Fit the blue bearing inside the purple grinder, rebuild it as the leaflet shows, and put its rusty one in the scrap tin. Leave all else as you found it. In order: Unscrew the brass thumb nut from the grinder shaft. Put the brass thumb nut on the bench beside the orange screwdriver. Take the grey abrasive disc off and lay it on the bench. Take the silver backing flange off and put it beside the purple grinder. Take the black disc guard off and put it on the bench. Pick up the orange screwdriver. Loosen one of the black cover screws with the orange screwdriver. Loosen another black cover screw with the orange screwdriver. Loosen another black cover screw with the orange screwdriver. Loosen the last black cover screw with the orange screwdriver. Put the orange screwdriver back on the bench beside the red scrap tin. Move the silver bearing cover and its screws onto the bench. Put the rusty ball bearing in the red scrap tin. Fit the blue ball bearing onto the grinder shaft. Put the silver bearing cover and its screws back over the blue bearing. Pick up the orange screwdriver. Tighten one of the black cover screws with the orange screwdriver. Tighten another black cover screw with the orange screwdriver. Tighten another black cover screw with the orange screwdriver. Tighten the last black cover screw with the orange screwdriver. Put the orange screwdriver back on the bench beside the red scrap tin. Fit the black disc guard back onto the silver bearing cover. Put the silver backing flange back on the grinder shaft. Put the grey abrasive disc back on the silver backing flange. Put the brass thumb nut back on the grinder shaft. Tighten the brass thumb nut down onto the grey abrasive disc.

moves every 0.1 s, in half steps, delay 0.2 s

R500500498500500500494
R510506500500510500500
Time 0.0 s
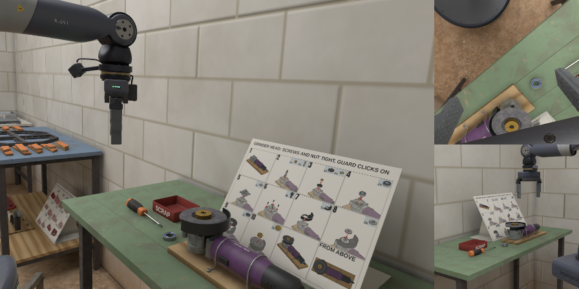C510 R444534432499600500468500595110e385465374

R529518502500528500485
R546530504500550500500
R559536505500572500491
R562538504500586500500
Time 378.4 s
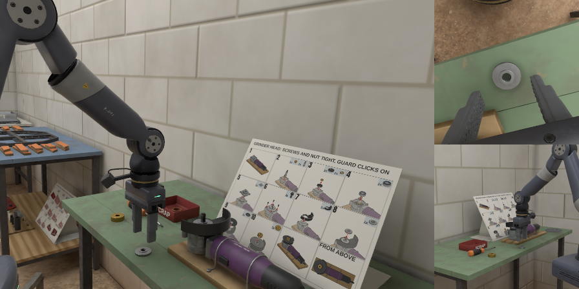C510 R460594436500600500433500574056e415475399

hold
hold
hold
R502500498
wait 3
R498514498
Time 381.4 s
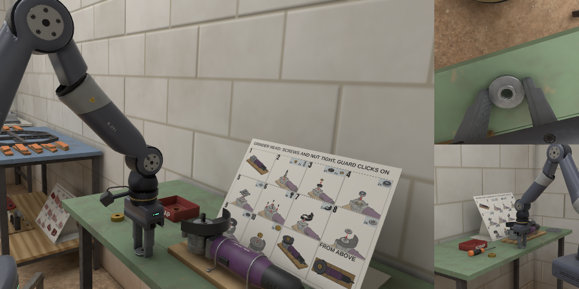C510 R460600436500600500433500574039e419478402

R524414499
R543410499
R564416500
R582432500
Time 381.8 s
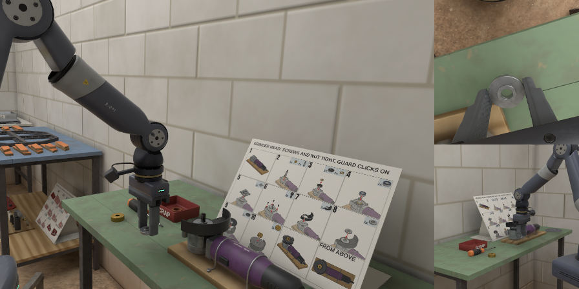C510 R466584436500600500433500574039e414473396

R592450500
R597470501
R591486502
R568502501
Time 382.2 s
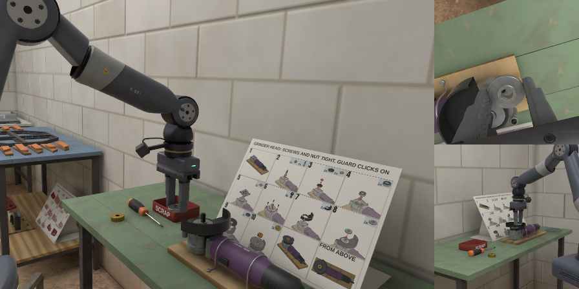C510 R485573436500600500433500574039e421477397

R543508501
R520506500
hold
hold
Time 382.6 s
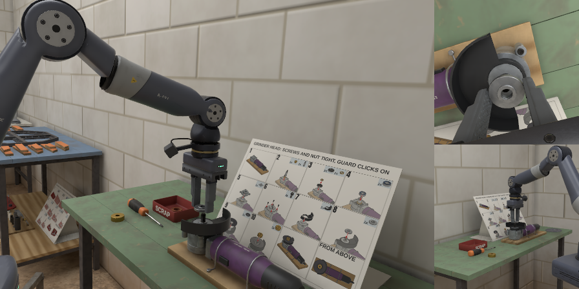C510 R496574437500600500433500574039e429482399

hold
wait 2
R500500498
R500502498
R500506498
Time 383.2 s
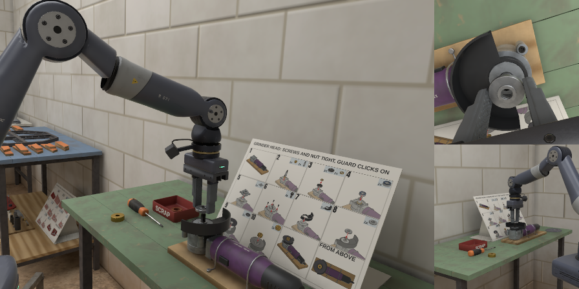C510 R496574437500600500432500574039e429482399

R500508498
R500508498
R498508498
R498510498
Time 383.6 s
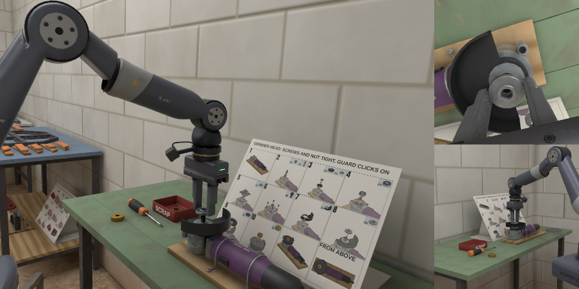C510 R496576437500600500433500574039e430482399

R500508498
R500508498
R500508498
R498508498
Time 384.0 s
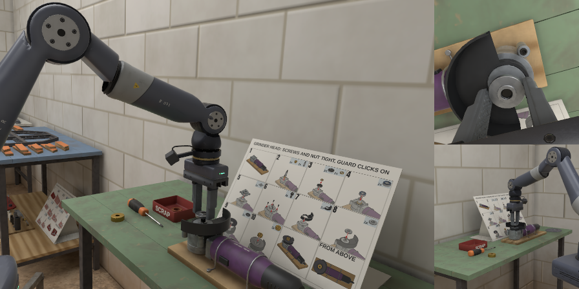C510 R496578437500600500433500574039e430483400

R498508498
R498508498
R500508498
R500506498
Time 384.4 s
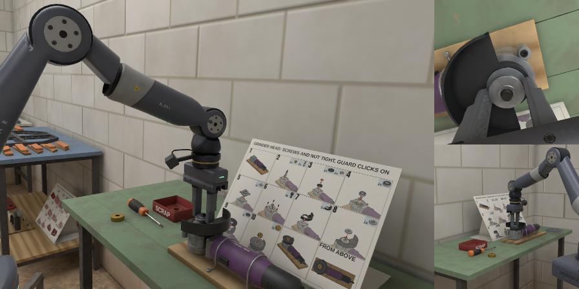C510 R496580437500600500433500574039e431483400

R500504498
hold
hold
R500498498
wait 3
R500498498500500500513
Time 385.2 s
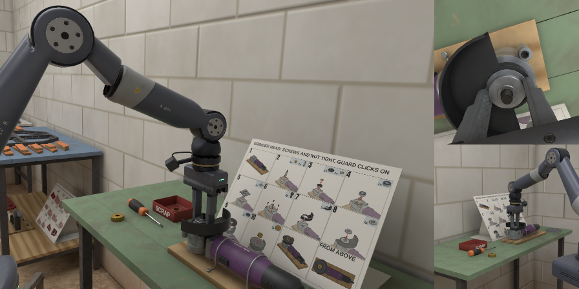C510 R496581437500600500433500574039e431484400

hold
hold
hold
R498492498
R498472498
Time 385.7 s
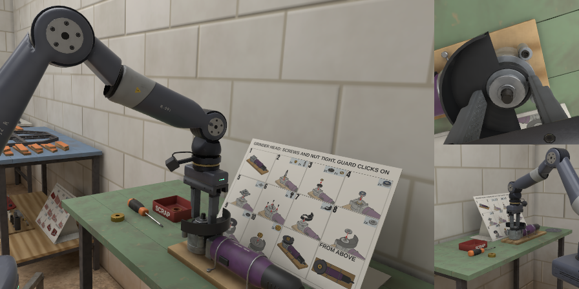C510 R496581437500600500433500574052e431484400

R500454492
R511442477
R525444457500500500497
R542458433
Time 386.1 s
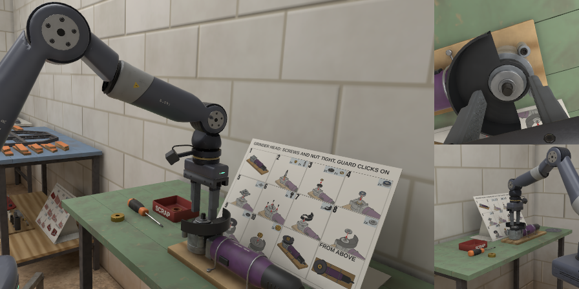C510 R497574436500600500432500574052e429481398

R553476414
R558490409
R557498407
R557504407
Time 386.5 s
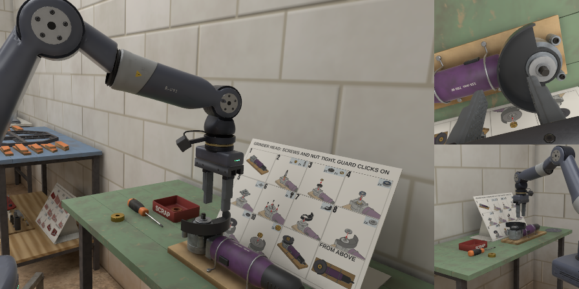C510 R506567421500600501432500574049e433482391

R557508407498500500497
R556512410
R556516412
R556520412
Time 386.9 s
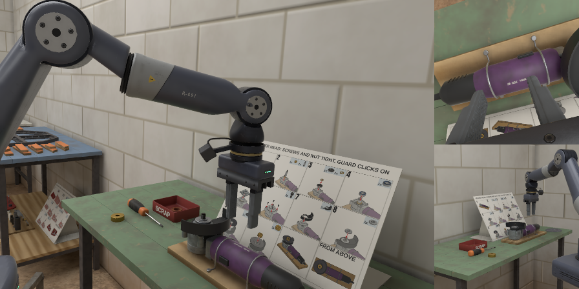C510 R521568399499600500432499574046e442487384

R554524412
R553526414
R553532414500500498497
R551540419
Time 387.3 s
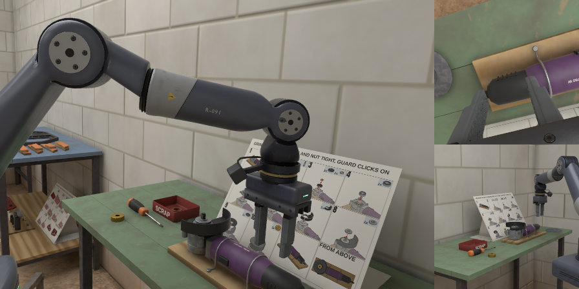C510 R532573382499600500432499574046e452496376

R546550424
R537556436
R528554453
R517544474
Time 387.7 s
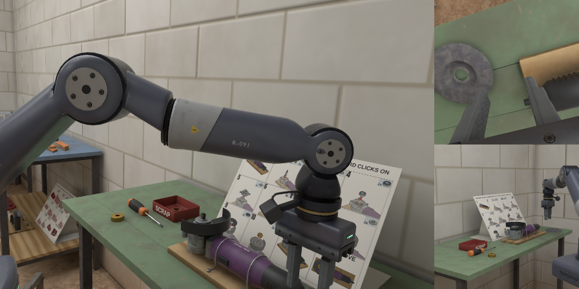C510 R543583365500600501432499574043e461509368

R506532488
R500514498
hold
hold
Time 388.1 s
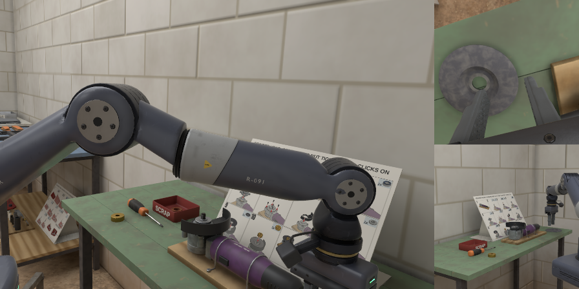C510 R546592360500600500432500574043e464514367

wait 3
R498498500
hold
hold
R498514500500500500497
R498532502
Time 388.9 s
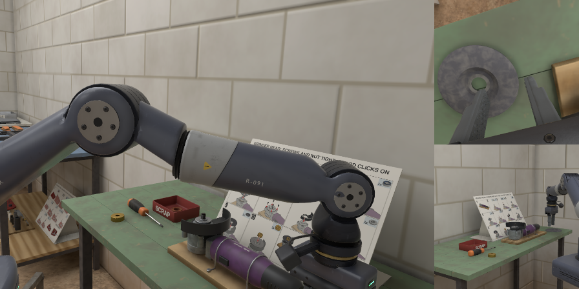C510 R546592360500600500432500574043e464514367

R498538502
R498532500
R498524498
R498520498
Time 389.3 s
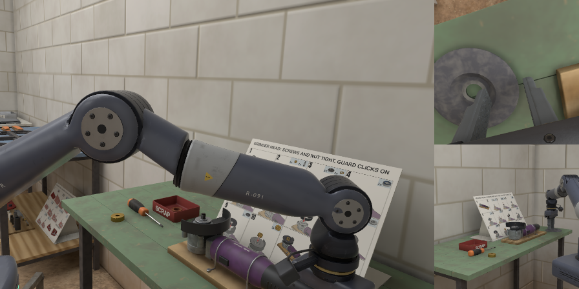C510 R546599361500600500432500574040e466517367

hold
R498502500
R498498500500500500460
hold
